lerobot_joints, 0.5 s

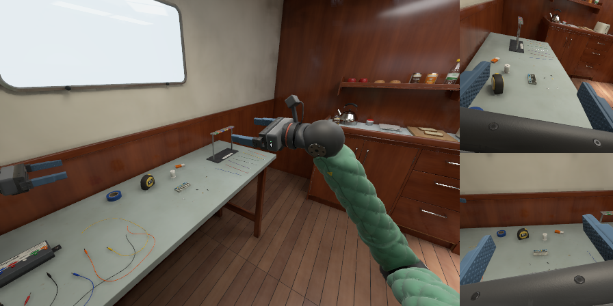R joints 43 39 -13 139 -126 64 11, 656 -154 1244, 75 66 -7, 65 -73 22, 110. L joints 17 64 1 109 -55 45 -49, 752 453 1108, 59 -80 -7, -80 -60 -1, 110. Torso joints 601. Camera 151 -13 1395, 90 -15 -40, -17 -99 0
{"right_j1.pos": 42.9, "right_j2.pos": 39.2, "right_j3.pos": -13.3, "right_j4.pos": 138.7, "right_j5.pos": -126.4, "right_j6.pos": 63.8, "right_j7.pos": 10.6, "right_grip.pos": 100, "left_j1.pos": 16.5, "left_j2.pos": 63.5, "left_j3.pos": 1.0, "left_j4.pos": 108.8, "left_j5.pos": -54.8, "left_j6.pos": 44.8, "left_j7.pos": -48.9, "left_grip.pos": 100, "t1.pos": 600.5}

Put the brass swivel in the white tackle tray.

{"right_j1.pos": 45.6, "right_j2.pos": 37.0, "right_j3.pos": -16.7, "right_j4.pos": 136.4, "right_j5.pos": -129.5, "right_j6.pos": 66.8, "right_j7.pos": 12.5, "right_grip.pos": 84, "left_j1.pos": 16.7, "left_j2.pos": 63.5, "left_j3.pos": 0.8, "left_j4.pos": 108.7, "left_j5.pos": -54.7, "left_j6.pos": 44.8, "left_j7.pos": -48.9, "left_grip.pos": 100, "t1.pos": 600.5}
